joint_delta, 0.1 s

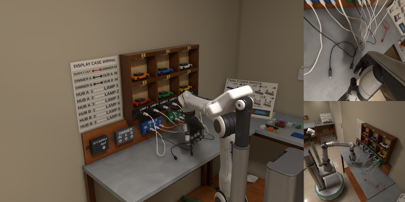R joints 23 3 94 -43 100 13, 466 -190 79, -32 38 -87, 29 -83 -47, 6, tips 25 47 155, 25 87 157, 9 62 105, -14 57 93, -30 56 84. Torso joints 290. Base. Camera -479 896 835, 73 -62 -31, -66 -75 -4

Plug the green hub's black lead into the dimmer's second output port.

R541531468573494338499t500500500i500499500m500500500r500499499l500500500
